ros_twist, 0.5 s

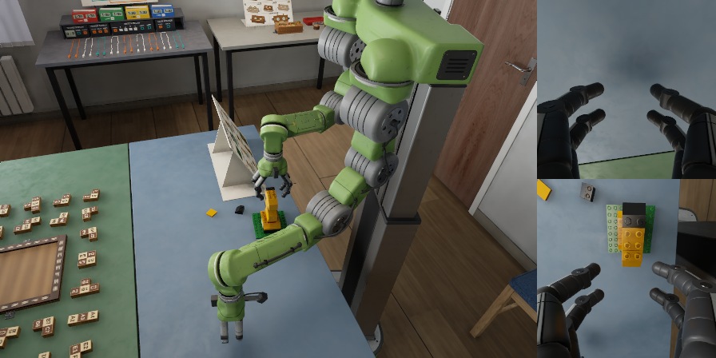R 292 -8 215, 0 0 -100, -98 -18 0, 60, tips 19 -38 146, 18 38 146, -18 38 146, -18 -38 147. L 407 415 118, 0 -1 -100, -3 100 -1, 54, tips 19 35 146, 18 -35 146, -18 -35 147, -18 35 146. Base. Camera 346 933 1074, -3 -76 -65, -100 3 2

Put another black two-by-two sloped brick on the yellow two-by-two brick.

right_twist: {linear: {x: 0.145, y: -0.098, z: -0.080}, angular: {x: 0.00, y: 0.01, z: 1.30}}
right_gripper: {position: 0.060}
right_thumb: {thumb_x: 0.000, thumb_y: 0.000, thumb_z: 0.000}
right_index: {index_x: 0.000, index_y: 0.000, index_z: 0.000}
right_middle: {middle_x: 0.000, middle_y: 0.000, middle_z: 0.000}
right_ring: {ring_x: 0.000, ring_y: 0.000, ring_z: 0.000}
left_twist: {linear: {x: 0.000, y: 0.000, z: 0.000}, angular: {x: 0.00, y: 0.00, z: 0.00}}
left_gripper: {position: 0.054}
left_thumb: {thumb_x: 0.000, thumb_y: 0.000, thumb_z: 0.000}
left_index: {index_x: 0.000, index_y: 0.000, index_z: 0.000}
left_middle: {middle_x: 0.000, middle_y: 0.000, middle_z: 0.000}
left_ring: {ring_x: 0.000, ring_y: 0.000, ring_z: 0.000}
cmd_vel: {linear: {x: 0.000, y: 0.000}, angular: {z: 0.000}}
